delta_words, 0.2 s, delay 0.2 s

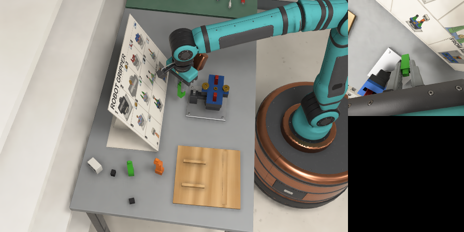R 43 1140 828, 0 100 0, -72 0 69, 17. Camera 2082, 1 85 52, 100 -2 0

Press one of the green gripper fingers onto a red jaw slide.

R right 69 up 66 away 42 ccw 23 close 17
